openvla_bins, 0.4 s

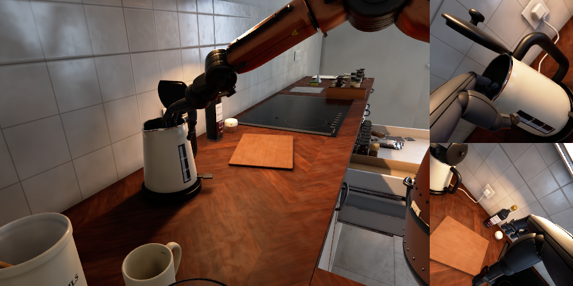R 278 -327 802, 5 93 37, -86 -15 50, 81, tips 13 -10 103, 18 89 104, 3 90 105, -11 90 102. L -89 -26 712, -10 89 44, 84 31 -44, 37, tips 13 -15 105, 18 -62 105, 3 -67 105, -11 -68 102. Camera 422, -5 -93 -37

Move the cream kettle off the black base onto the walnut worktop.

128 128 128 128 128 128 255 128 128 128 128 128 128 128 128 128 128 128 128 129 147 135 128 128 128 77 128 126 127 128 129 128 128 130 127 128 133 128
